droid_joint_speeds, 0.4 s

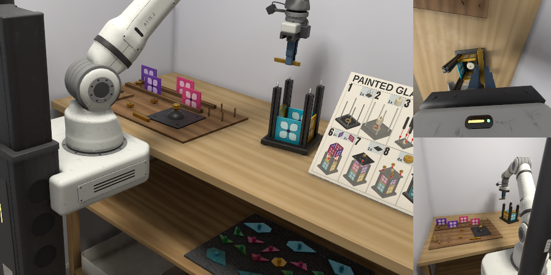R joints 16 37 70 1 74 -118, 671 -177 240, 0 1 -100, 98 20 0, 10. Torso joints 508. Base. Camera -669 -1005 626, 70 60 -39, 67 -74 6

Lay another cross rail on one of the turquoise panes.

[0.17, 0.24, -0.32, -0.01, 0.06, -0.21, 1.00, 0.000, 0.000, 0.000, 0.000]
